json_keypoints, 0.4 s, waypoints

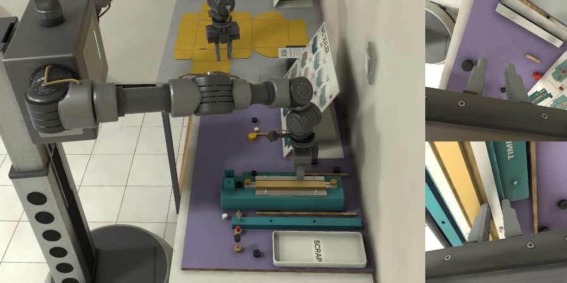R 688 -189 890, 0 0 -100, 12 99 0, 19. L 511 340 984, 0 0 -100, 99 11 0, 28. Base. Camera 428 -1270 1973, 1 76 -65, 100 -6 -6
{"right": {"points": [688.3, -188.6, 1009.6, 685.9, -207.8, 889.5, 690.7, -169.3, 889.6]}, "left": {"points": [510.8, 339.5, 1104.5, 535.0, 342.5, 984.5, 486.9, 337.0, 984.4]}, "base": [0.0, 0.0, 0.000]}

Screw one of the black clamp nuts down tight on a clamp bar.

{"right": {"points": [664.5, -221.7, 1034.6, 667.6, -248.1, 914.7, 661.6, -195.6, 914.6]}, "left": {"points": [510.4, 339.8, 1104.7, 534.7, 342.7, 984.7, 486.6, 337.2, 984.6]}}
